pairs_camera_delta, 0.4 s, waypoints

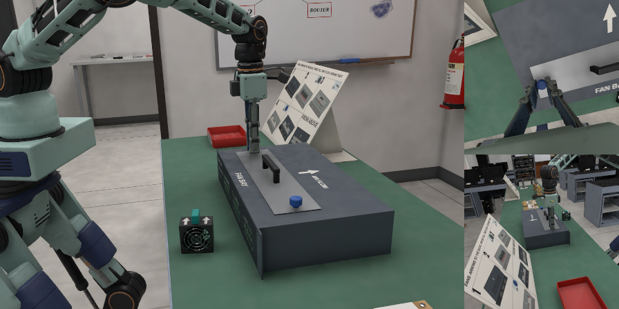R 54 -28 1043, 5 95 31, 15 30 -94, 20. Camera 332, -4 -95 -32

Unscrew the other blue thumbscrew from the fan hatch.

rotation rx=-0.1 ry=+0.2 rz=+0.2 grip=+15
